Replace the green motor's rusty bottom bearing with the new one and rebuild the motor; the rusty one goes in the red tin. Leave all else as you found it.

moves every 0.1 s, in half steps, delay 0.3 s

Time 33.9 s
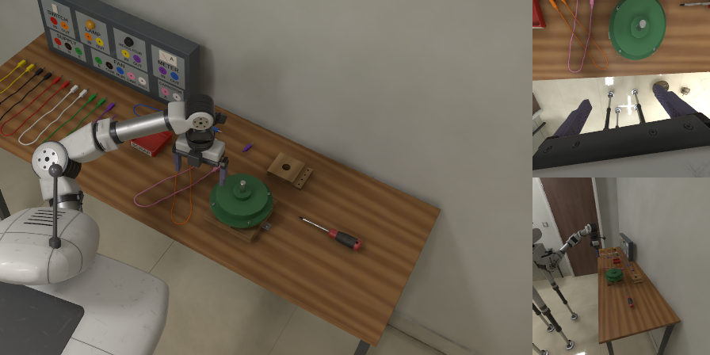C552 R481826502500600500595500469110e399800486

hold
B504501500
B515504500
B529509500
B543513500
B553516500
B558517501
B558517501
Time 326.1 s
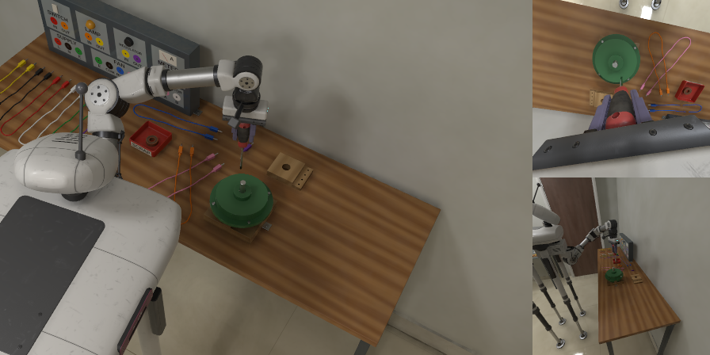C552 R508822533500600500400500499033e422791531

R493534532500392500500e484498496
R493534526500408500500
R494532518500430500500
R496528510500462500500
R498520504500486500500
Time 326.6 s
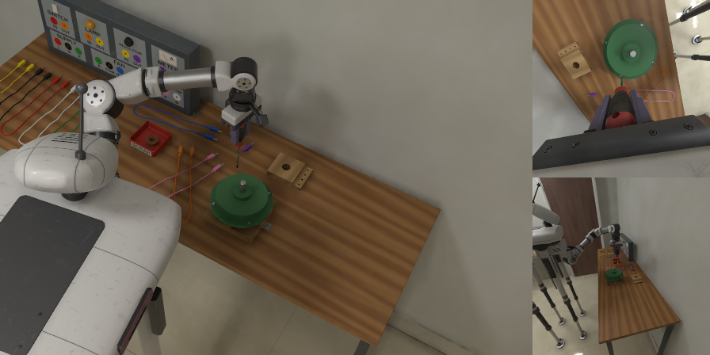C552 R505831542500600500445500417033e419793532

R500510500
hold
R500500500500500500500
hold
hold
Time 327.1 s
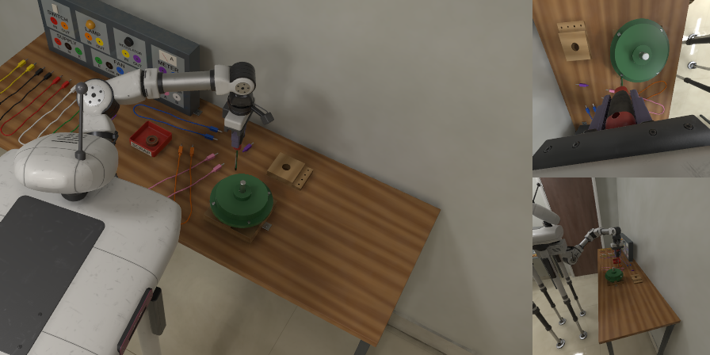C552 R505837543500600500467500406033e417792531

R498512500
R496524500
R496528500
R498524500
R500518500
R500514500
R500510500
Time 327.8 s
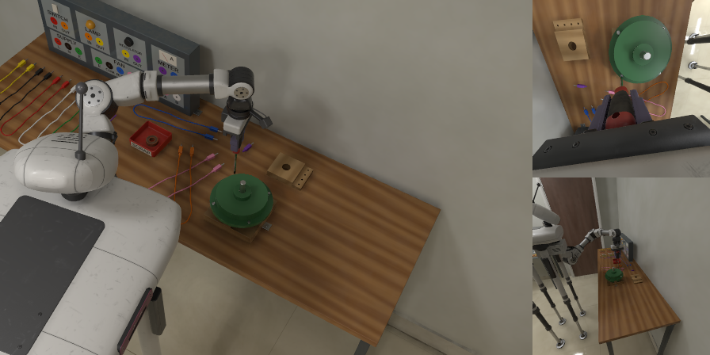C552 R504841543500600500467500406033e416794532

R500508500500508500500
R500508500500548500500
R500508500500590500500
R500508500500614500500e504546522
R500508500500620500500e504550522
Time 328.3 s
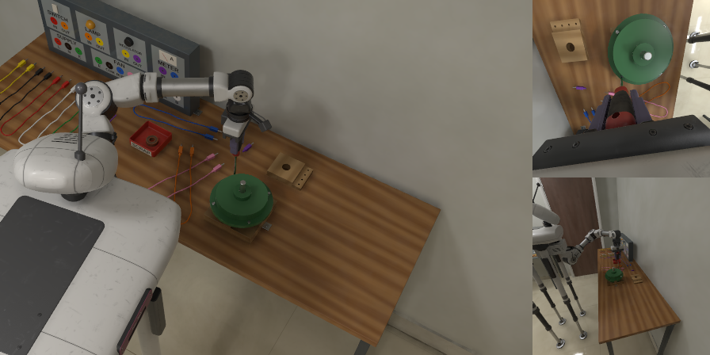C552 R504843543500600500462500408033e415795532

R498508500500622500500e504548520
R498508500500622500500e504544518
R498508500500620500500e502526510
R500508500500620500500e500512504
R498508500500620500500e498514504
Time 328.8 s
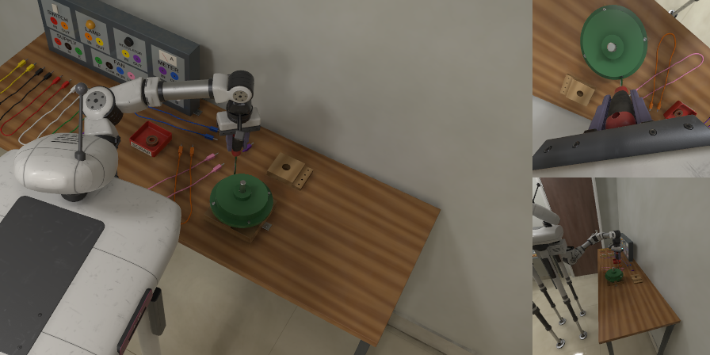C552 R504843543500600500401500484033e417805537

R498508502500622500500e496500500
R498508502500622500500e496508502
R500508502500622500500e496498498
R500508502500622500500e498504500
R500508502500620500500e496500500
